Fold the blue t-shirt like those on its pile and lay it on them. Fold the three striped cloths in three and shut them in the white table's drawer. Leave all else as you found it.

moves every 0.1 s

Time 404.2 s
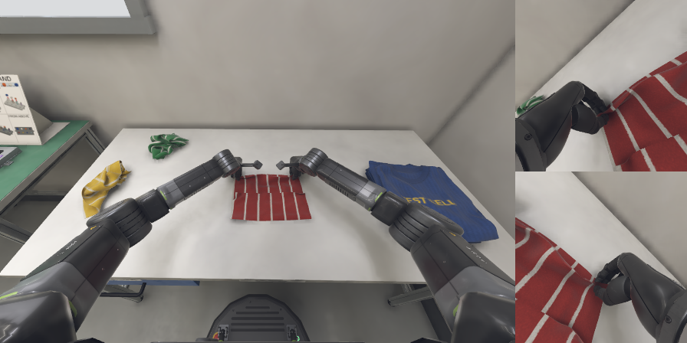C548 R538654381500600502492498600002t516538623i521554624m504555625r487552622l473554609e589598294 L478654380500600502499502400003t516462623i521445624m504443625r487447622l472445610e422600298 E500547

Rt500504499 Lt500496499i500503500m500502500r500502500
Rm500498500r500498500 Ll500502500
Rt500504499i500497499 Lt500496499i500504499
Lt500496499m500502500r500501500
Rl500499500 Ll500501500
Rt500505499 Lt500495499r500501500
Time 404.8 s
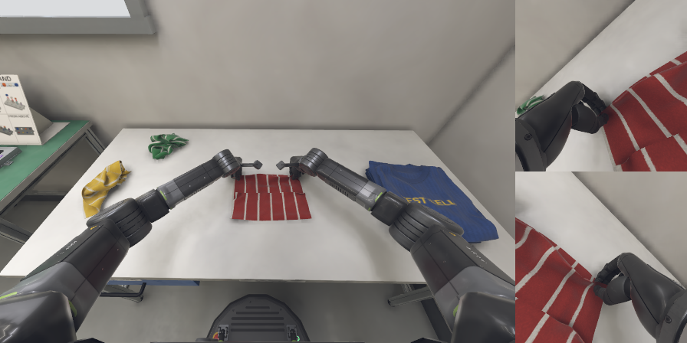C548 R538654381500600502492498600001t516538623i521554625m504554625r487550622l473552609e589598294 L478654380500600502499502400001t516461623i521446625m504445625r487449622l472447610e422600298 E500547

Ri500496499 Li500504499
R500500498 L499501498
R500498497501500500500m500498499r500499500l500499500 L499498498501500500500m500502499r500501500l500501500e497497501
R500494497t500505498i500495499 L500495497t500495498m500503499
R500490497502500500500 L500491496502500500500i500505498
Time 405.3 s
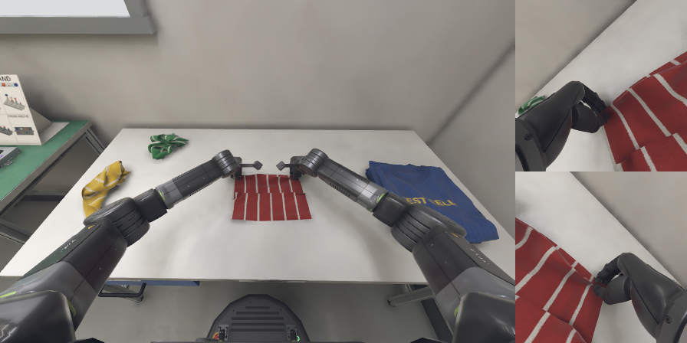C548 R538652380500600503492497600000t516539623i521554625m504554625r487549622l472551609e590598293 L478653379500600503499503400000t516461623i521446625m504445625r487450622l472448610e421599297 E500547

R500488497503500500500r500499500 L499488496502500500500
R500488496 L500487497503500500500
R500488497502500500500 L500488497
R500489498502500500500 L500489497502500500500
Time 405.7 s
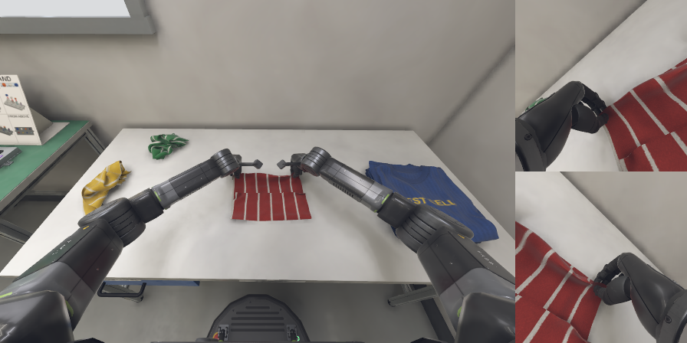C548 R538648379500600507492493599000t516538623i521553625m504554624r487549622l472551609e592597292 L478648378500600507500507400000t516461623i521446625m504446625r487450622l472448610e418599297 E500547

R500491497502500500500 L499490498502500500500
R499492497 L499492498
R500495498501500500500 L500495498501500500500
hold
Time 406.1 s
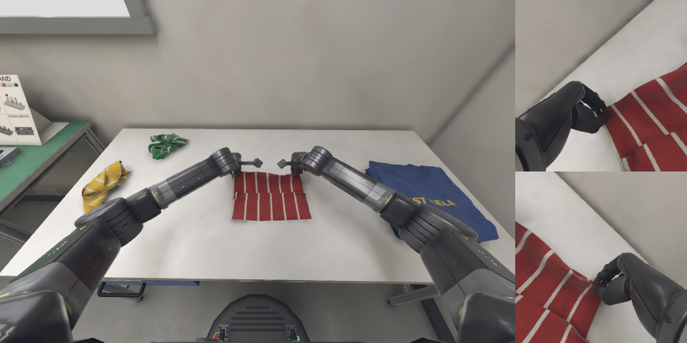C548 R538646379500600509492491599000t516538623i521553625m504554624r487549622l472551609e594597292 L478646378500600509500509400000t516461623i521446625m504446625r487450622l472448610e417598297 E500547

hold
hold
R500496497502500500500 L500497497502500500500
R500493494504500500500 L500494494504501500500
R500490490507499500500 L500491490506501500500
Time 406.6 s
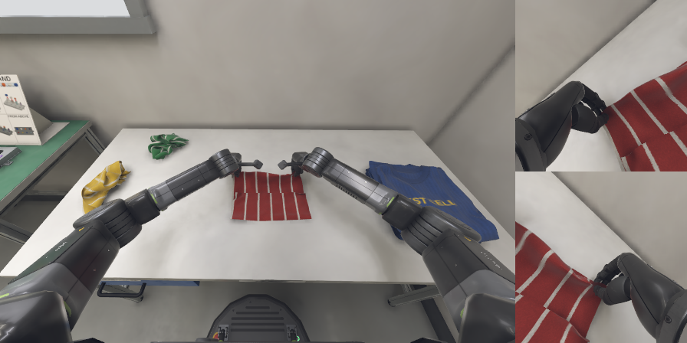C548 R538644378500599511492489599000t516538623i521553625m504554624r487549622l472551609e595597290 L478645377500599512499512401000t516461623i521446625m504446625r487450622l472448610e416599296 E500547

R500488488508499500500 L500488488508501500500
R501487486509499499500 L501488487509501500500
R501488486509499499500 L500489487509502500500
R501492484507499499500 L500492486508502501500
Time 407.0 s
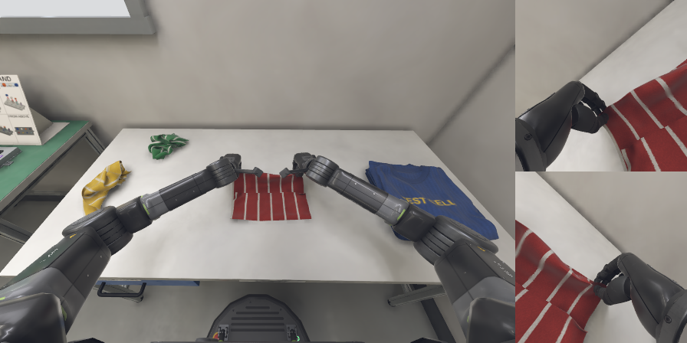C548 R539640373500597524490476597000t516538623i521553625m504554624r487549622l472551609e600599285 L478640372501597524497524403000t516461623i521446625m504446625r487450622l472448610e411601292 E500547

R501494483506500500500e512501488 L501495484506501501500
R502496483506500500500 L501496483506501500500
R502497483506499500500 L501496483506501500500e491504492
R501499482506499500500 L500499483506501500500e492504492
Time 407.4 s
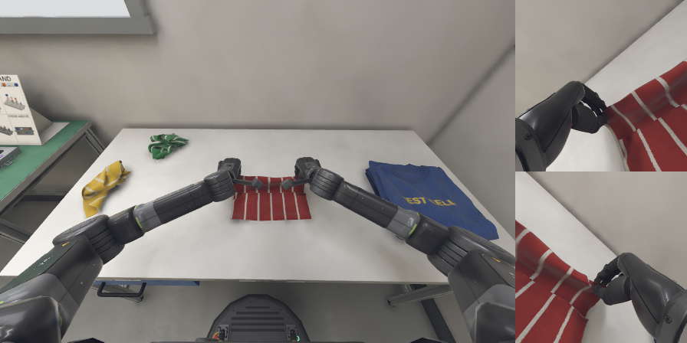C548 R539638366500594533489467594000t516538623i521553625m504554624r487549622l472551609e605599279 L479638366500594533495533406000t516461623i521446625m504446625r487450622l472448610e407603288 E500547

R501502482506499500500 L501503483506501500500e494507490
R501504483506499499500 L501505483506501500500e495508488
R502506483506500499500 L501505484506501500500
R501508484506500500500 L501507485506501501500
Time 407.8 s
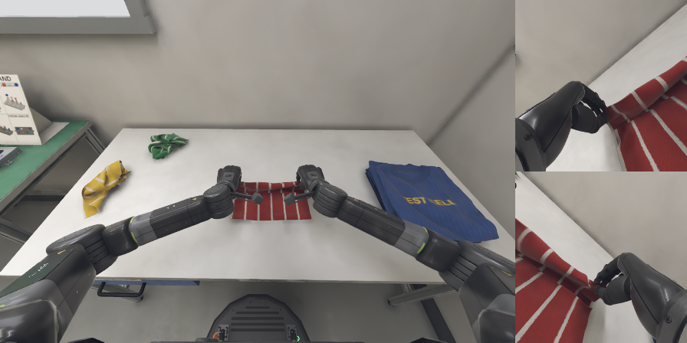C548 R540639361501591540488460591000t516538623i521553625m504554624r487549622l472551609e608602273 L479639360501591541494541409000t516461623i521446625m504446625r487450622l472448610e405606284 E500547

R501510486507499500500 L500510486506501501500
R501511487507499500500 L500511488507501500500
R501513488506500499500 L500513489507501500500
R501514491506500499500 L500514491507500501500
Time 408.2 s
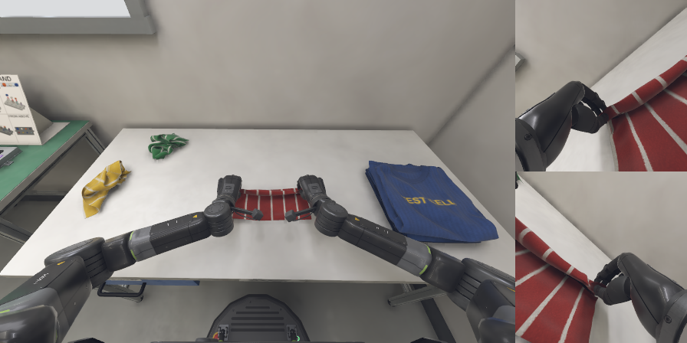C548 R541644355501587550487451586000t516539623i521553625m504554624r487549622l472551609e609606265 L480644355501586550492550414000t516461623i521446625m504446625r487450622l472448610e404610278 E500547

R500515493506499500500 L500514493506500501500
R500512495505499500500 L501512495505501500500
R500509497504500500500 L500509497504501500500
R500504499
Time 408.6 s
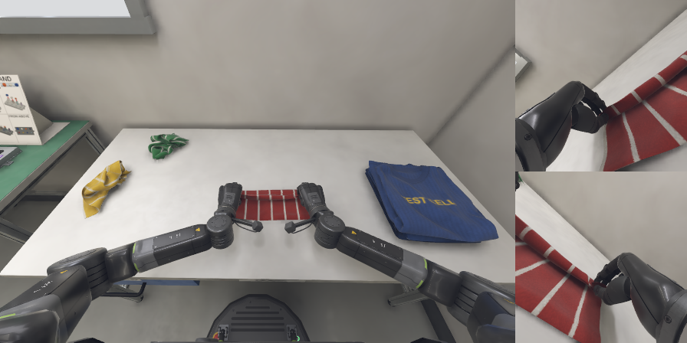C548 R541649353500583556487444582000t516539623i521553625m504554624r487548622l472551609e608610261 L480650353500582557491557418000t516461623i521446625m504446625r487450622l472448610e405613274 E500547

L500501500
hold
R500500500
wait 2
L499499500
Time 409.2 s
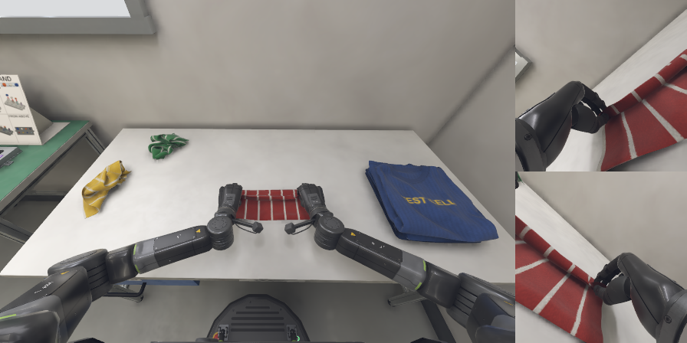C548 R541650353500582557487444582000t516539623i521553625m504554624r487549622l472551609e608610260 L480650353500582557491557418000t516461623i521446625m504446625r487450622l472448610e405614274 E500547

L499499501e499497503
hold
hold
R500500500
hold
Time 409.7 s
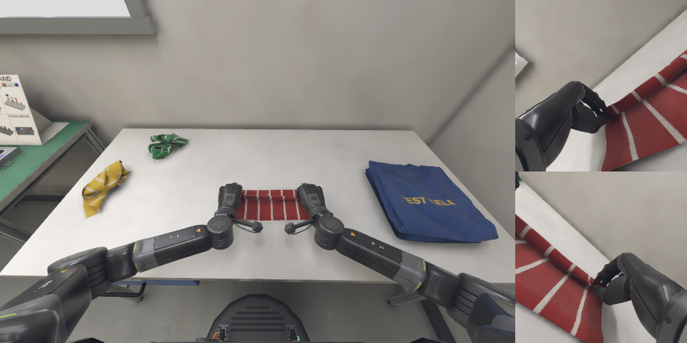C548 R541650353500582557487444582000t516539623i521553625m504554624r487549622l472551609e608610260 L480650354500582557491557418000t516461623i521446625m504446625r487450622l472448610e405613275 E500547

R499499500499500500500t500504499i499498499m501500500r500502500l499502500 L500499499499500500500t500497499i499502499m500499500r500498500l500498500
R499498500497500500500t500495500i500506500m500508501r500511501l499509501 L500498499496500500500t499505500i500494500m500492500r500490501l498491501
R500497500494500500500t499486501i500515500m500516501r499523502l499517501 L499497500493500500500t499515501i500485500m500487500r500484501l499481500
R500496500491500500500t499483501i500516500m500516500r500518500l500518500 L499496501491500500500t499517501i500483500m500487500r500483500l501481499
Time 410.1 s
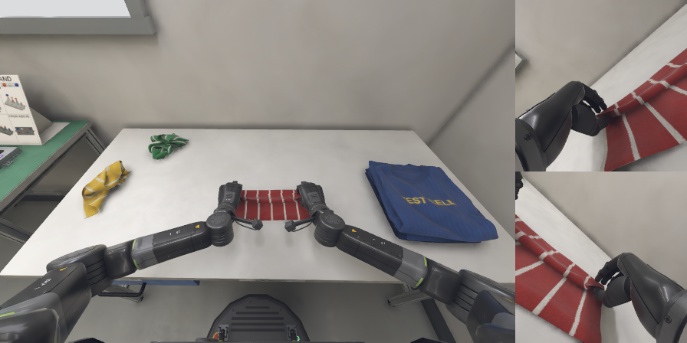C548 R541650353500585553487448584013t515533624i521560625m504562625r487560623l471560610e608609262 L480650353500585552491552415013t515467623i521440625m504438625r487441623l470439610e405612276 E500547

R500495500489500500500i500513500m500511500r501508499l501511499e505487515 L500496500489500500500m500489501
R499496500488500500500i500506500r501505498l501507499 L500496500489500500500i500495500r500492499l501494499
R500496500488500500500l501505499 L500495500489500500500m500497500
R499496500488499500500 L500495500488500500500
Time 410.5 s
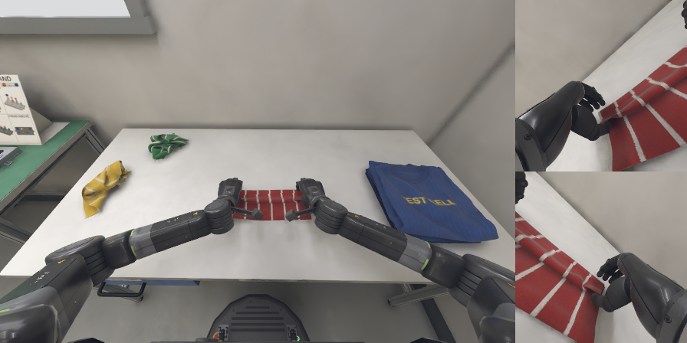C548 R541649352500593536487465593036t515521624i521572625m504573625r488572621l472574609e610604268 L480649353500593536491536407036t515478624i521428625m504427625r487428622l472425609e404609279 E500547

R500495500488499500500r500501500 L500495500488500500500
R500495500488500500500 L500496500488500500500
R500495500490500500500 L499496500490500500500
R499496500492500500500 L499496500492500500500e500492509
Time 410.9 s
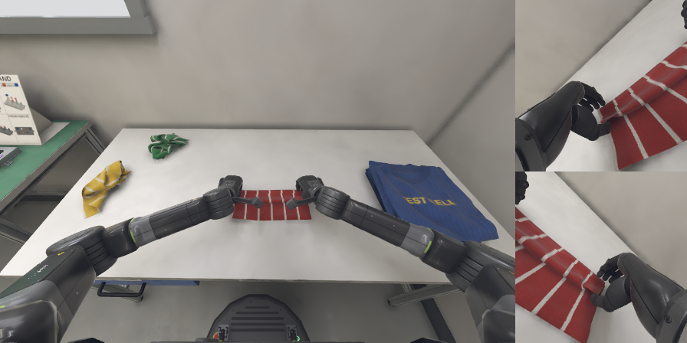C548 R541647352500598520486480597036t515521624i521572625m504573625r488573621l473575609e610600273 L480648352500598521491521403036t515479624i521428625m504427625r487427622l472425609e405606283 E500547

R499497500495500500500 L500497500495500500500e500493507
hold
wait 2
R500499499
hold
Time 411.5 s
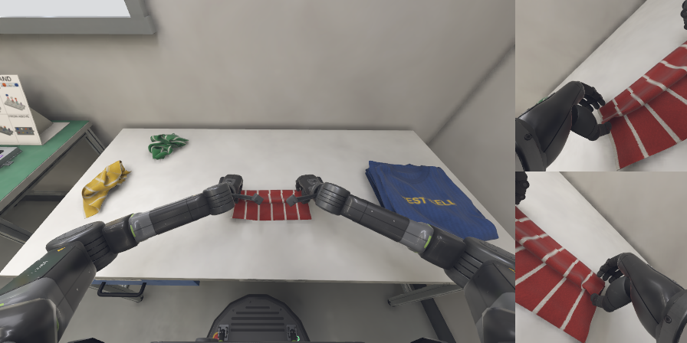C548 R541647352500598517486483598036t515521624i521572625m504573625r488573621l473575609e610599274 L480647352500598518491518402036t515479624i521428625m504427625r487427622l472425609e405604285 E500547

hold
R500499499
hold
R500499499
hold
L499498500500501500500
R498497502500497500500 L500497501500504500500
R495495504501494500500 L501495504501507499500
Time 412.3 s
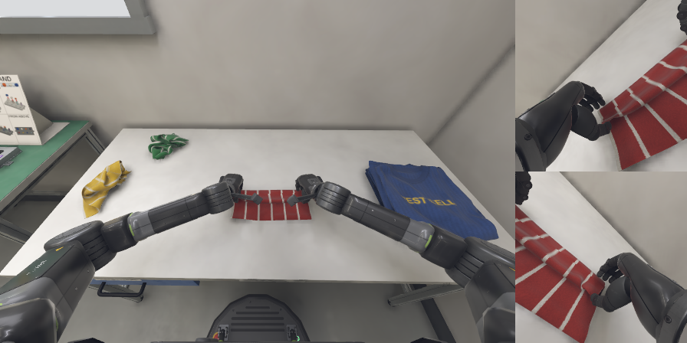C548 R541647353499598518483482597036t515521624i521572625m504573625r488573621l473575609e610599274 L480647353501598518487518402036t515479624i521428625m504427625r487427622l472425609e405604286 E500547

R492493507502490501500 L502494507502511499500
R489492510502488502500 L503493509502515499500
R489492512501487502500 L505492510502516499500
R489493512501488502500 L506493512501514499500
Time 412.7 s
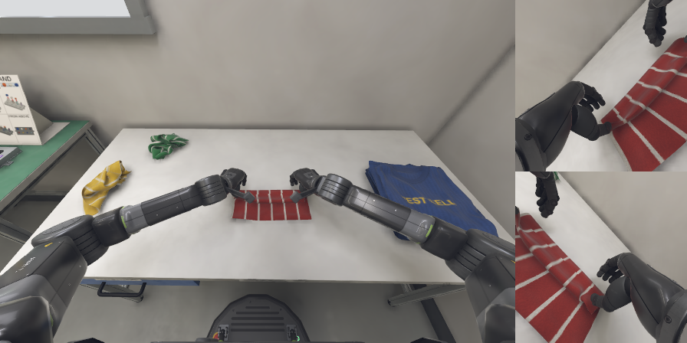C548 R536644357494598519467480592036t515521624i521572625m504573625r488573621l473575609e610596277 L482644357506598520467520408036t515479624i521428625m504427625r487427622l472425609e402600287 E500547

R491497514501493501500 L507497515501508499500
R493501517 L509501517
R493503519 L511503518
R494504519 L511503518
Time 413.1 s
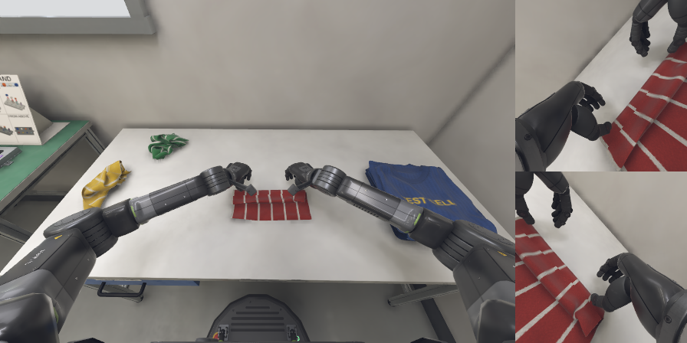C548 R533645365492598519463479591036t515521624i521572625m504573625r488573621l473575609e606596282 L486645365508598519463521409036t515479624i521428625m504427625r487427622l472425609e406598291 E500547

R495504514 L509504514
R496505509 L507505509
R497507503 L505508503
R498509498 L503509498
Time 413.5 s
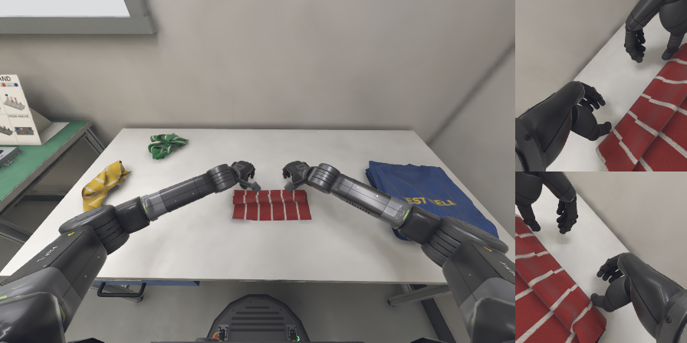C548 R531648368492598519464479591036t515521624i521572625m504573625r488573621l473575609e602597284 L489648368508598520463521409036t515479624i521428625m504427625r487427622l472425609e411599293 E500547

R499507493e501502498 L502507493e500502499
R499504491 L501504491
R499501489 L500501489
R499500486 L501500486
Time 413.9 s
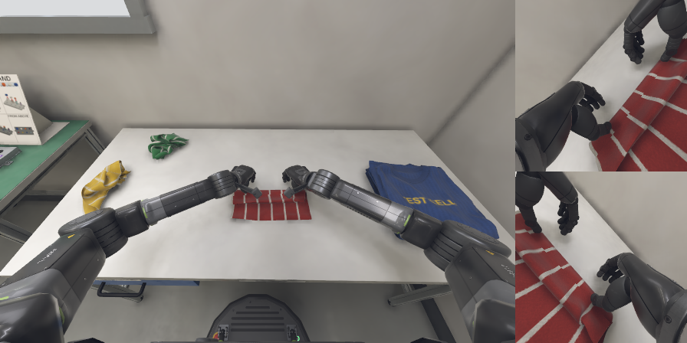C548 R531650365492598519464479591036t515521624i521572625m504573625r488573621l473575609e603598283 L490650365508598520463521409036t515479624i521428625m504427625r487427622l472425609e410600292 E500547

R500499485 L501499485
R500499486 L500499485
R499499486 L500499486
R499499485 L500500486
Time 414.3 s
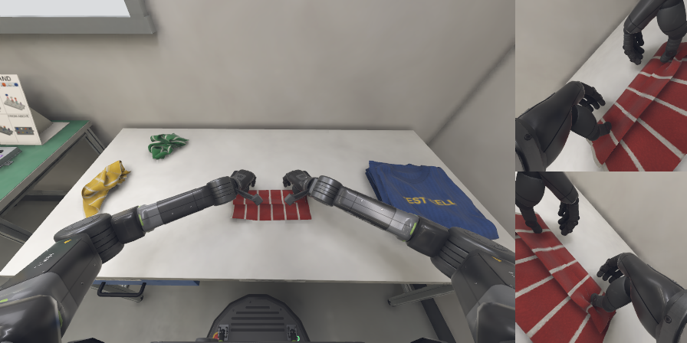C548 R531650359492598520464479591036t515521624i521572625m504573625r488573621l473575609e606599280 L490650359508598520463521409036t515479624i521428625m504427625r487427622l472425609e408602289 E500547

R500499485 L500500485
R500499485 L500499485
R499499486 L500499486
R499499486 L500499485
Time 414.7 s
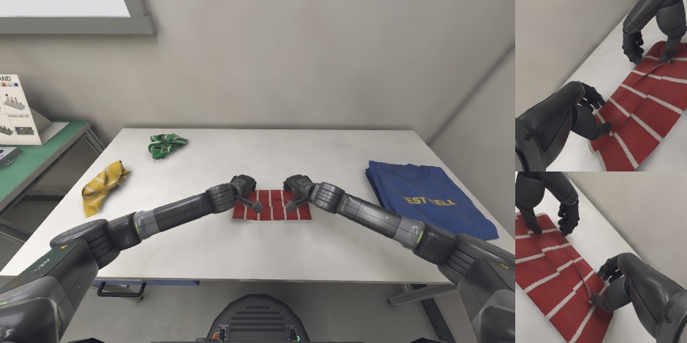C548 R531650353492598520464479591036t515521624i521572625m504573625r488573621l473575609e608600276 L490650353508598520464521409036t515479624i521428625m504427625r487427622l472425609e406604287 E500547

R500500485 L500499485
R500499485 L500499486
R501499485 L500499485
R500499486 L499499486
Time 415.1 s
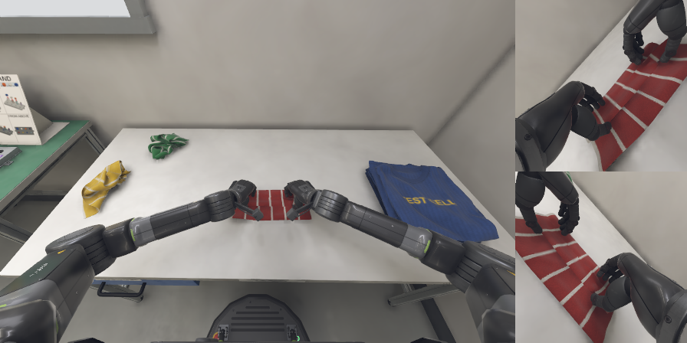C548 R531650347492598520464479591036t515521624i521572625m504573625r488573621l473575609e610600273 L491650347508598520463521409036t515479624i521428625m504427625r487427622l472425609e405605284 E500547

R500499486 L499499486e495499497
R500499486 L500499486
R500499486e506497495 L500499486
R500499485 L500500485
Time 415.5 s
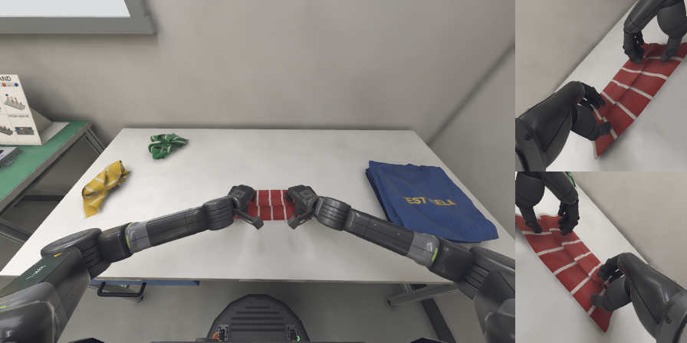C548 R531650341492598520464479591036t515521624i521572625m504573625r488573621l473575609e612600270 L490650341508598520463521409036t515479624i521428625m504427625r487427622l472425609e403606282 E500547

R500499485 L499499485
R501498486 L498498486499501500500
R504490489498500499500 L496491488497501501500
R507481492495500498500 L492482491495500502500
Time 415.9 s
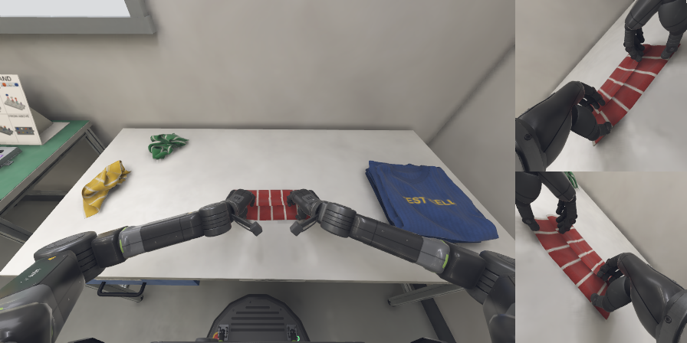C548 R533647336493598518464481591036t515521624i521572625m504573625r488573621l473575609e614599268 L489648336507598517463519409036t515479624i521428625m504427625r487427622l472425609e401606281 E500547

R510476494494500498500 L490475494494500502500
R510475494494500498500 L489475495494500502500
R509479495494500498500 L491479496495500502500
R506484496496500498500 L494484496496500502500
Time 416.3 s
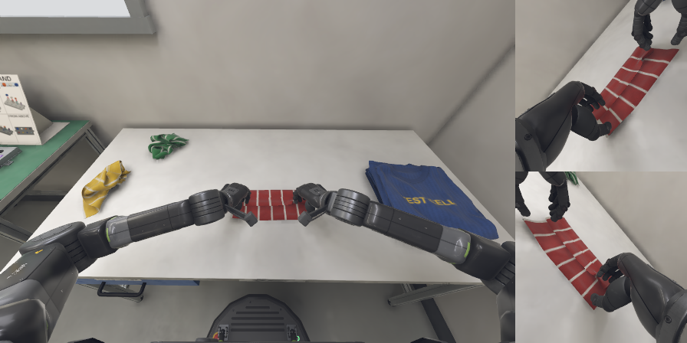C548 R537638333496599509463490593036t515521624i521572625m504573625r488573621l473575609e618592269 L485638333504599510462510408036t515479624i521428625m504427625r487427622l472425609e398600283 E500547

R503492497 L497492497
R500497499499500499500 L499497499
L499499500
hold
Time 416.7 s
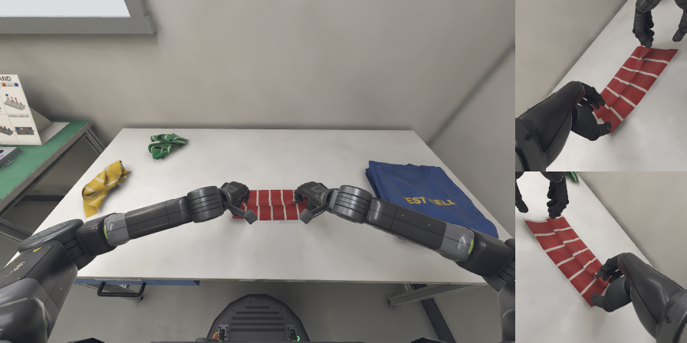C548 R538637333497600508463492593036t515521624i521572625m504573625r488573621l473575609e618591270 L485637333503600508462509408036t515479624i521428625m504427625r487427622l472425609e398599284 E500547

hold
hold
hold
R499499500
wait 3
R499501504t500505500i500495500m500494500r500495500l500494500 L500501504500499500500t500495500i500504500m500505500r500506500l500506500
R499503509499501500500t500511500i500489500m500489500r500489500l500489500 L500503509499498500500t500489500i500510500m500511500r500511500
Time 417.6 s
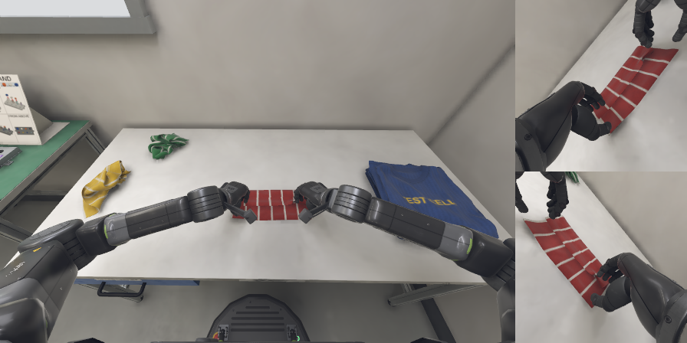C548 R537637334497600508463491593034t515522624i521571625m504571625r488572621l473574609e618591271 L485638334503600508463509408034t515478624i521429625m504428625r487429622l472427609e398599284 E500547

R499506515499502500500t501504500i500499500m500499500r500495500l500495500 L499506515499496500500t500497500i500500501m500501500r500504500
R499507519499503500500i500499500m500499500 L499508519499495501500t501493499i500502500m500501500r500504500l501505500e508499507
R499508521498503499500t500503500i500496500m500496500r500497500l500497500 L499508521499495501500t500498500i500504500m500504500r500503500
R499508521498503499500t500503500i500495500m500495500 L499508521498495500500m500505500l500504500
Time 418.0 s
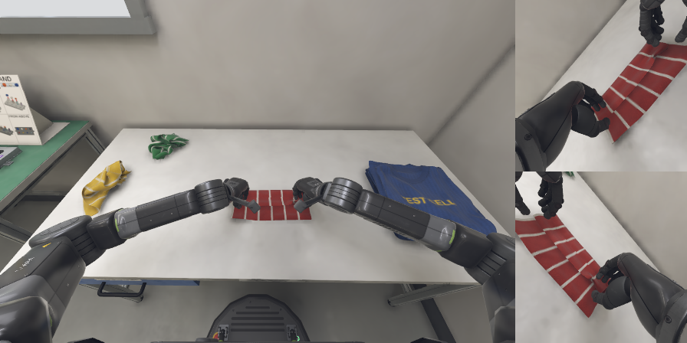C548 R537641341498600506467494594023t515528624i521565626m504565626r488565621l472567609e614593275 L484641341502600506469507405020t515469624i521434625m504434625r487436622l473434609e401599287 E500547

R499509520499503499500t500504500i500496500m500496500r500497500 L500508520498495500500t500502501i500501500m500500499
R499508520499503500500t500503499i500498499m500499499 L499507520499495500500t500496499i500502499m500501499
R499508520499503500500t500501500i500499500m500499500 L499507520499495500500t500499500i500501500m500502500
R499507521499503499500t500502500i500498500m500499500e488501513 L499508520499495501500t500498500i500501500m500500501
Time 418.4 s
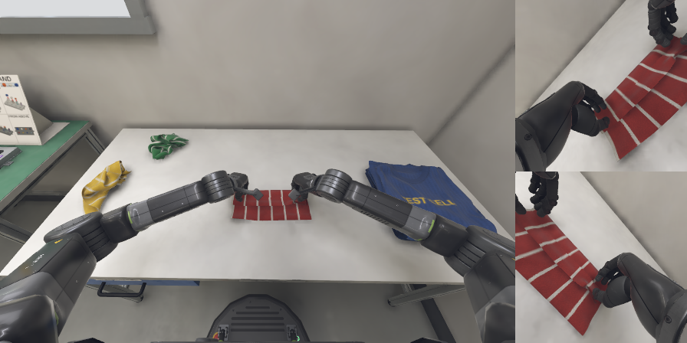C548 R537645349499600503470496595014t515532624i521561625m504562625r488562621l472564609e609595279 L484644349502600504475504403016t515468624i521438625m504437625r487438622l472436609e406600289 E500547

R498507521499503499500t500505499i500497500m500498500e488501514 L500508520499495501500t500495499i500503499m501500500
R499507519499503500500t499500500i500501500m500501500 L499508519499495500500t500500501i500501500m500501500
R499508511i500502500m500501500 L499508512t500499500
R499507503t500497501 L500507504t500495499i500502500m500502500
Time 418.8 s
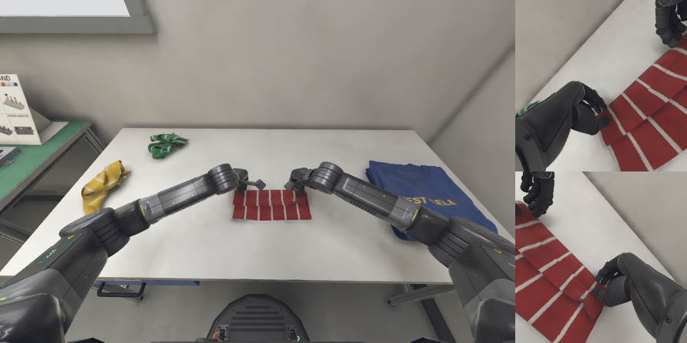C548 R536648358499600501474499597013t515533624i521561625m504562625r488562621l472564609e604596283 L484649357501600502482502402013t515467624i521439625m504438625r487438622l472436609e411601291 E500547

R500508499 L500508498t500501500i500499500m500501500
R500508499 L499508498
R500507499 L499507499
R500505499 L499505500m500499500
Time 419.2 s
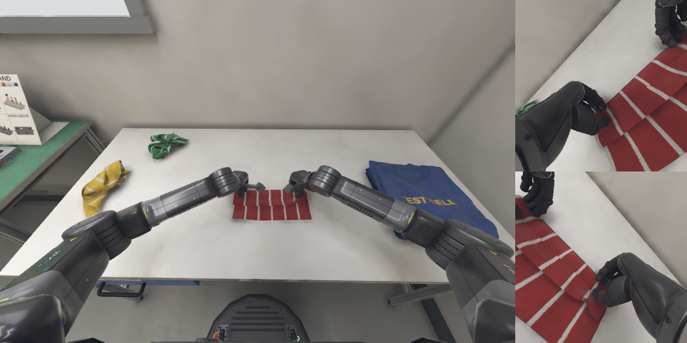C548 R537652358499600502474498597015t515532624i521562625m504562625r488562621l472564609e604597283 L484652358501600502482502402013t515467624i521438625m504439625r487438622l472436609e411602291 E500547

hold
L500500499t500501500
hold
hold
R500500498t500497500i500503500m500503500r500503500l500503500 L499500498t500505500i500497500m500497500r500496500l500496500
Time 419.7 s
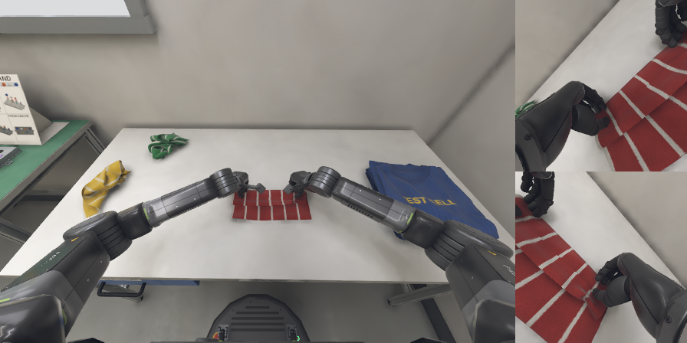C548 R537653358499600502474498597015t515532624i521562625m504562625r488562621l472564609e604598283 L484653358501600502482502402015t515467624i521438625m504438625r487438622l472436609e412603291 E500547

R500500497t500490500i500509500m500509500r500509500l500509500 L499500496t500512500i500491500m500491500r500491500l500491500
R500500496t500482500i500513500m500513500r500510500l500512500 L499499495t500520500i500486500m500486500r501490500l500487500e498497500
R500500495t500475499i500516500m500515500r500512500l500513500 L499499495t501526499i500484500m500485500r501486500l500485500
R501500495t500472498i500517500m500517500r500514501l500517500 L499500496t501528498i500483500m500483500r500487500l500483500
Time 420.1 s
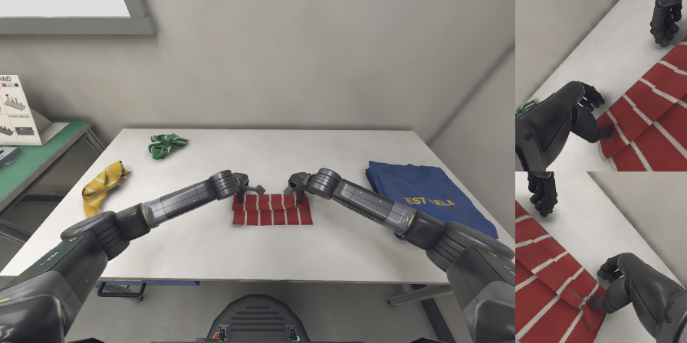C548 R537653357499600502474498597051t516512624i521578625m504578625r488576622l472579609e604598282 L484653356501600502482502402054t516490624i521421625m504421625r488423622l472419609e411602291 E500547

R501500496t499471496i500517500m500517500r500516501l500517498 L499500496t500528497i500483500m500483500r500485501l501486499
R502499496t499471495i500516500m500517500r500518500l500515496 L499499496t499528495i500485500m500482500r500481500l501489497
R501499496t499478496i500513500m500513500r500516499l500511496 L499499496t499520496i500488500m500487500r500484499l500490496
R500498496t499497501r500511499 L499499496t499502501r500490499
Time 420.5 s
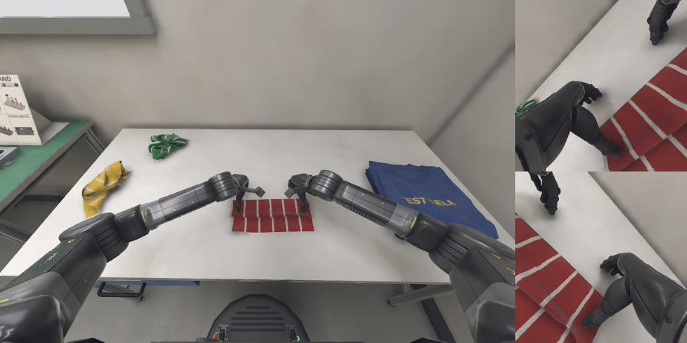C548 R537653355499600502474498597096t516481620i521599625m504598625r487598622l472599605e605598281 L484654355501600502482502402096t516521619i521401625m504401625r488402622l472403606e410603290 E500547

R500498496t500510504 L499499496t499489504
R501499496t500512504 L499498497t500486504
R500499496 L499498497t500490503r500499500
R500499497 L499499496t500493502
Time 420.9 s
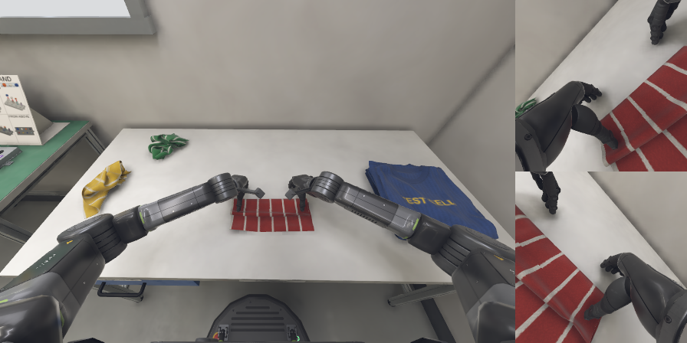C548 R537653354499600502474498597093t515492624i521600625m504600625r487601622l472599605e606598280 L483653354501600502482502402094t515508624i521400625m504400625r488400622l472401605e409603289 E500547

R500499497t500503501 L499500496t500495501
R500499496 L499499496t500495500
R501499496 L499499496t500496499
R501499496t500501500 L499500496t500500497
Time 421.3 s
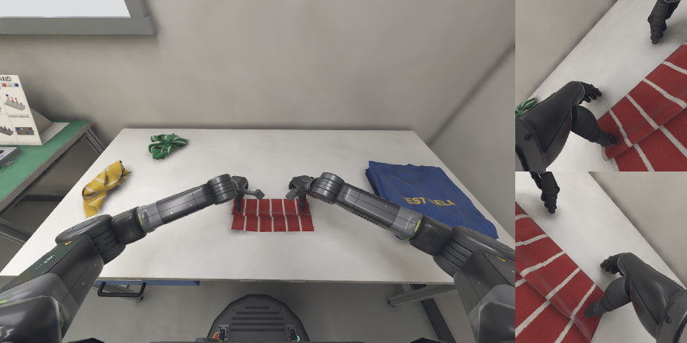C548 R538653353499600502474498597091t515494625i521600625m504600625r487601622l472599605e607598280 L483653352501600502482502402089t515503624i521400625m504400625r488399622l472400605e409603289 E500547

R501499496 L499501496t500503497
R501500496 L499500496
R501500496 L499499496t500503500
R500499496t499499499 L499499496
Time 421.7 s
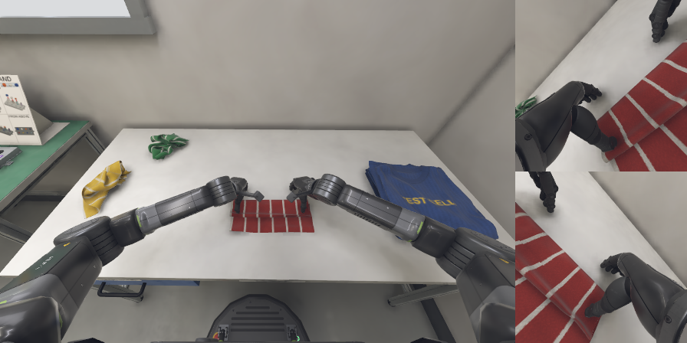C548 R538653352499600502474498597090t515495625i521600625m504600625r487601622l472599605e607598279 L483653351501600502482502402092t515506622i521400625m504400625r488399622l472400605e408603288 E500547

R500499496 L499499496t500501501
R500499496t499498499 L499499496t500501501
R501499496 L499499496
R501499496 L499499496t500499501
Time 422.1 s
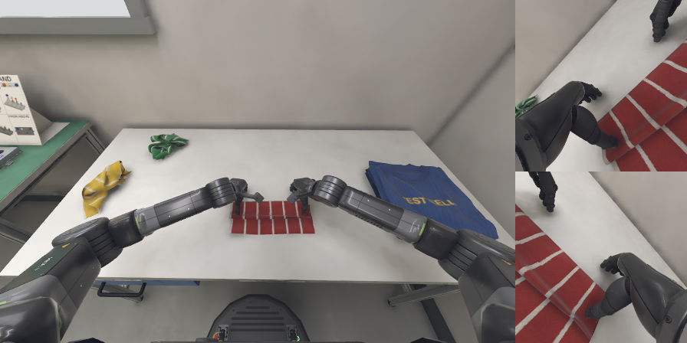C548 R539653350499600502474498597091t515494624i521600625m504600625r487601622l472599605e608598278 L483653350501600502482502402093t516508623i521400625m504400625r488399622l472400605e407603287 E500547

R500499496 L499499496t500498501
R500499496t500499500 L499500496t500497501
R501499496 L499500496
Lt499499500
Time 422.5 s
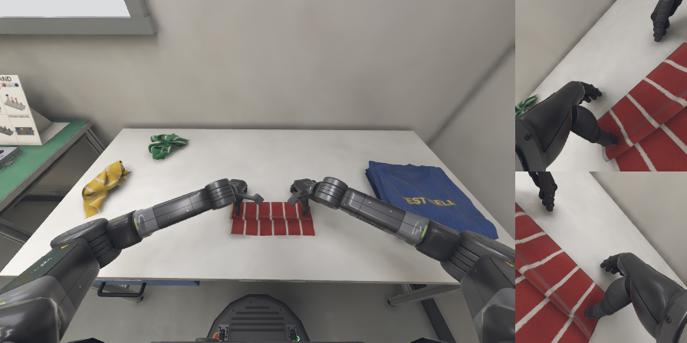C548 R539653349499600502475498597092t515493624i521600625m504600625r487601622l472599605e609598277 L483653348501600502482502402089t516504625i521400625m504400625r488399622l472400605e407604287 E500547

L499500498t499500500
hold
Lt499501500
hold
R500497499501501500500 L499497499501500500500
R500493499502502500500t499500501 L499494499502501500500t499501500
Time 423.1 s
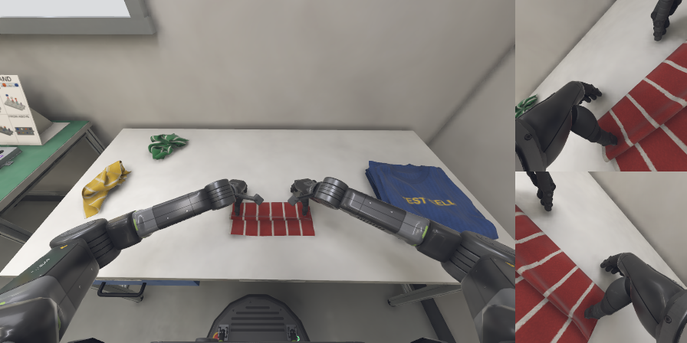C548 R539653349499600502476498597092t515493624i521600625m504600625r487601622l472599605e609598277 L482653348501600502482502402090t515505625i521400625m504400625r488399622l472400605e407604287 E500547

R501489499503503500500 L498490499504502500500t498502500
R500487499504503501500 L499488500505503499500t499501500
R497490502504502501500 L503490502504503499500t500501500
R493495505503500501500 L507494505503502499500
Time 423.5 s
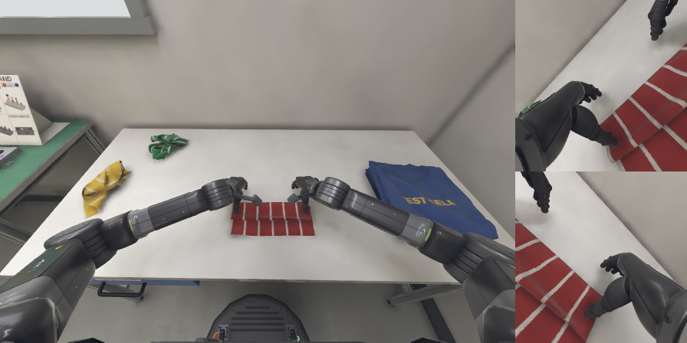C548 R539649350498600508479492597092t515493625i521600625m504600625r487601622l472599605e610598276 L483649349502600508478508403092t514507625i521400625m504400625r488399622l472400605e405603287 E500547

R490498508503499500500 L509497508503502499500
R490499509503498500500 L510499509503502499500
R491500507503498500500 L508501507
R493501504502499501500 L506502503502501500500
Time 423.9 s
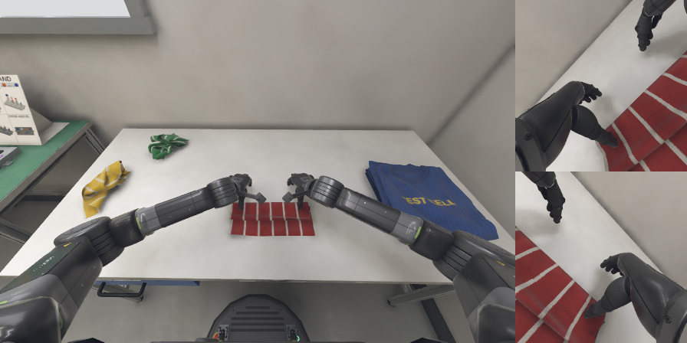C548 R535649353498599511477488597092t515493625i521600625m504600625r487601622l472599605e606600278 L487649353503599511476511404092t515507625i521400625m504400625r488399622l472400605e408603288 E500547

R496504500 L503503500
R499505497 L501505497
R500504493 L499504493e497500498
R500501490 L499501490
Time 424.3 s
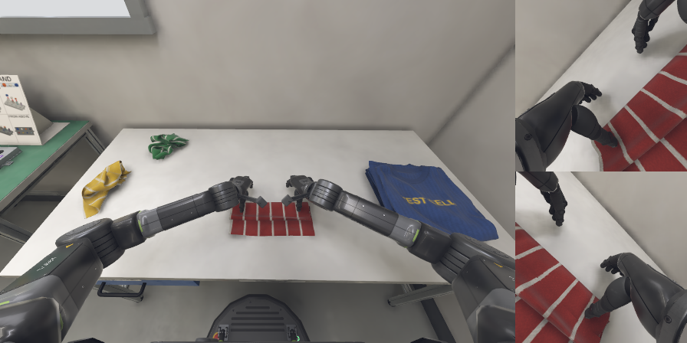C548 R534651352497599512477488596092t515493625i521600625m504600625r487601622l472599605e606601277 L487651351503599512476512404092t515507625i521400625m504400625r488399622l472400605e408604287 E500547

R500499488e506498496 L499499489
R500498488 L499499488
R501499488 L499499488
R500499488 L498499488
